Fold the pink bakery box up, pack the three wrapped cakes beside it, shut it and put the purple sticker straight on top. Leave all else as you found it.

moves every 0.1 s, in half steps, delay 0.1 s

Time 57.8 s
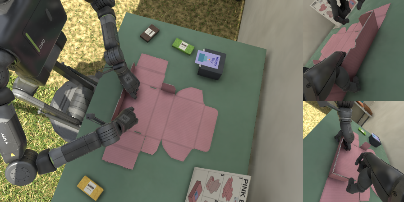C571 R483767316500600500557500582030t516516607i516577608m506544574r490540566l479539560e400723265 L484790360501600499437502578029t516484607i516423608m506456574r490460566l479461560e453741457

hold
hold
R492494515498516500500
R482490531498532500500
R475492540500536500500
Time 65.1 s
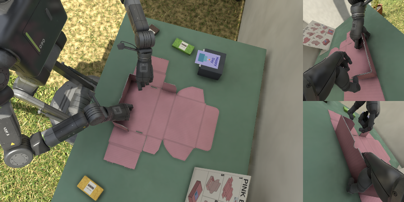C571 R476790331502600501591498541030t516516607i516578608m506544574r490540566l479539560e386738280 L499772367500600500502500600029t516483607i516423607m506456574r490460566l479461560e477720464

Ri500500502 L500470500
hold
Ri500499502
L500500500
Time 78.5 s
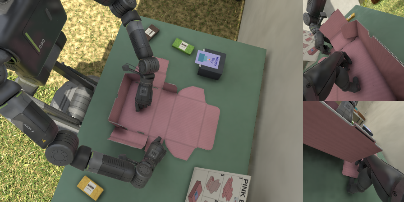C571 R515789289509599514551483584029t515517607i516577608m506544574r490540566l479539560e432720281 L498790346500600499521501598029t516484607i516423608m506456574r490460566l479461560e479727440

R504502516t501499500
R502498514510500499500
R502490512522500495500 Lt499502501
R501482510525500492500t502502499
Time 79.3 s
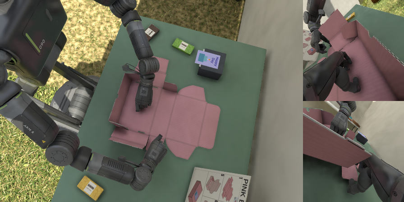C571 R516783292512595527550470581030t516516607i516577608m506544574r490540566l479539560e432720281 L499790346500600500521500598030t516485607i516422608m506456574r490460566l479461560e479727440

R508464527496502501500t500500499
R508468531492502503500t499498501 Lt499501500
R511470537488500504500
R512478541486500504500 Li499499502
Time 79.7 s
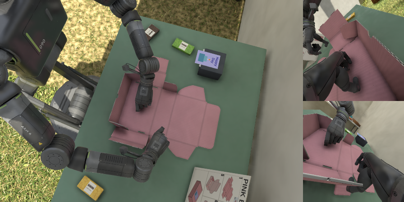C571 R517776299511597523551475582029t517517607i516577608m506544574r490540566l479539560e429721278 L499790346500600500521500598030t516484607i516421607m506456574r490460566l479461560e479727440

R514482544486500504500 Lt499500501
R513492547488500504500
R515498546490500503500 Li499499501
R512506543491500505500 Lt499500500i499500501
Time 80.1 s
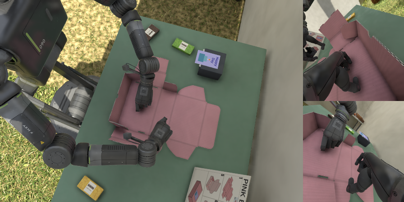C571 R520773308508599514552484584029t516516607i516577608m506544574r490540566l479539560e430720278 L499790346500600499521501598030t516484607i516421608m506456574r490460566l479461560e479727440

R511512537491500505500
R513518537493500505500
R513526537
R511530535498500500500
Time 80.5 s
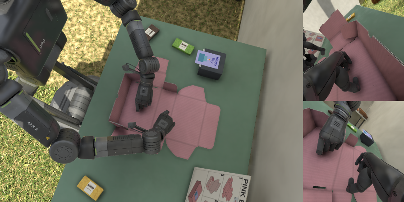C571 R523776316504600508552491585029t516516607i516577608m506544574r490540566l479539560e434720283 L499790346500600499521501598030t516484607i516421608m506456574r490460566l479461560e479727440

R508532531 Li499501501
R508530525 Li500501501
R507532521
R504524514 Li500502501
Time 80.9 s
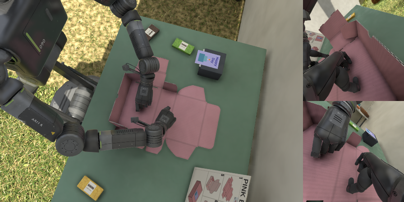C571 R525783322504600507552492585029t516516607i516577608m506544574r490540566l479539560e438722289 L499790346500600499521501598030t516484607i516421608m506456574r490460566l479461560e479727440

R501510506
R500500500
hold
hold
Li500502501
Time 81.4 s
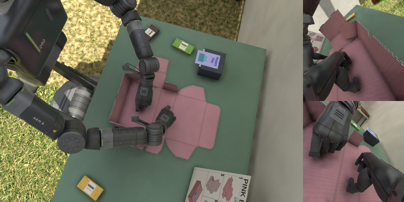C571 R525786324505600507552492585029t516516607i516577608m506544574r490540566l479539560e439723291 L499790346500600499521501598030t516484607i516422608m506456574r490460566l479461560e479727440

hold
Lt500499500
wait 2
R489488465502500500500
R480478430504498497500 Li500502501
R476476413506498497500e473488451 Lt499500501
R474480415508498497500e475486455 Li500503501
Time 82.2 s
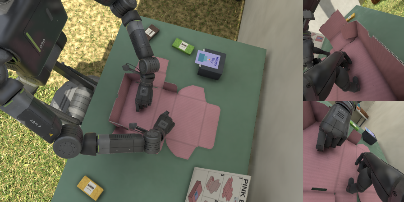C571 R523783314506599509551489585029t516516607i516577608m506544574r490540566l479539560e436723287 L499790346500600499521501598029t516483607i516422608m506456574r490460566l479461560e479727440

R476484415508500497500 Lt499501501
R476488417506500497500
R476500418504500497500
R480510428504498497500
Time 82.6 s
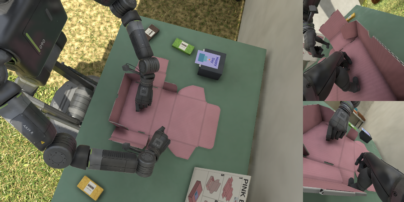C571 R517780296508599514551484585029t516516607i516577608m506544574r490540566l479539560e431720278 L499790346500600499521501598029t515483607i516423608m506456574r490460566l479461560e479727440

R488510455 Li500501500
R496502486 Lt499500500
hold
Lt498501501
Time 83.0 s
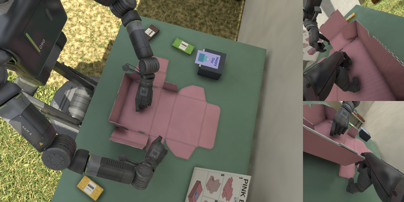C571 R515782288509598515550482585029t516516607i516577608m506544574r490540566l479539560e431719277 L499790346500600499521500598028t515483607i516424607m506456574r490460566l479461560e479727440

Li500500501
hold
R500508502
R503520504
R503530504
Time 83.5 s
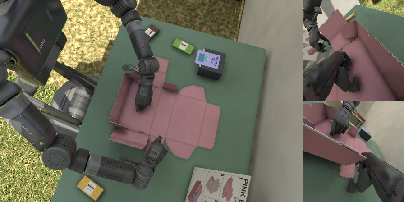C571 R515783288509598515550483585029t516516607i516577608m506544574r490540566l479539560e431719277 L499790346500600500521500598028t515483607i516424607m506456574r490460566l479461560e479727440

R502532502500502500500 Li499499501
R501528504 Lt498502501
R501516506
R504506512 Li499498501
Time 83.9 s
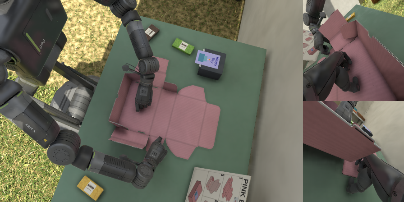C571 R516789289509598515551482584029t517516607i516577608m506544574r490540566l479539560e434720281 L499790346500600500521500598028t515483607i516424607m506456574r490460566l479461560e479727440

R502506516t499500500
R503506520
R503506518
R502506516
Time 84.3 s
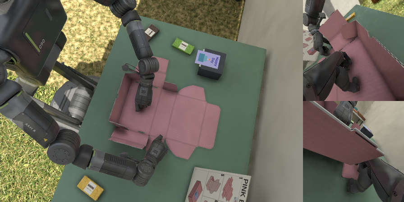C571 R516789291509599514551483585031t515515607i516577608m506544574r490540566l479539560e434720282 L498790346500600500521500598028t514483607i516424607m506456574r490460566l479461560e479727440

Rt501502499 Li499497501
R502502512508500499500
R501492510522500495500t502503499
R502482512525500494500
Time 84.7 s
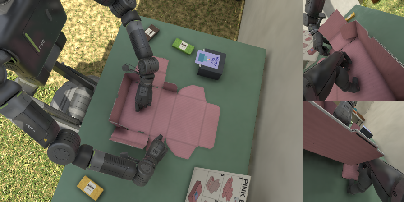C571 R516789291510598517551480584031t514515607i516577608m506544574r490540566l479539560e434720282 L498790346500600500521500598029t514484607i516423607m506456574r490460566l479461560e479727440

R504474516518500496500t503503498 Li499497502
R505468520t504503498
R505464523t504503498
R504470526
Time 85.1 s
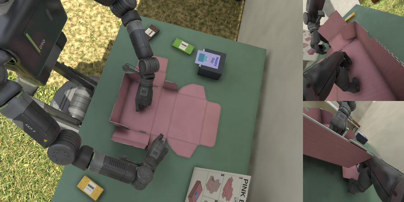C571 R517783292512596527550471582030t514516607i516577608m506544574r490540566l479539560e434720282 L499790346500600500521500598030t514484607i516423607m506456574r490460566l479461560e479727440

Lt500500501
R500498516t504502499
hold
hold
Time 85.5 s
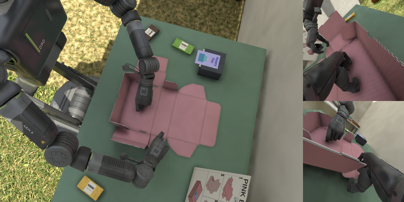C571 R517780294512596527550471582028t515518606i516577608m506544574r490540566l479539560e432720280 L499790347500600500521500598030t514484607i516423608m506456574r490460566l479461560e479727440

R504490526498500500500t505501499 Lt500500501i499496502
R508478539494500503500e489500491
R509476551492500503500t504500500e491502493 Lt500499501
R510484557490500503500e495502497
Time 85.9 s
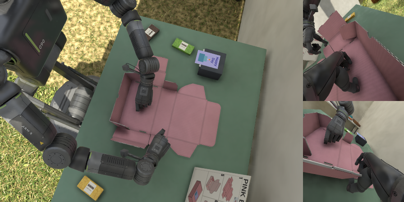C571 R518776297511597523550474583027t516518606i516577608m506544574r490540566l479539560e431720278 L499790347500600500521500598030t514484607i516423608m506456574r490460566l479461560e479727440

R510494557488500504500t503499500e500504502
R510504557489500506500t503498500e508504511 Li499497501
R512514557491498505500e513506518
R511522553491498507500t502496501
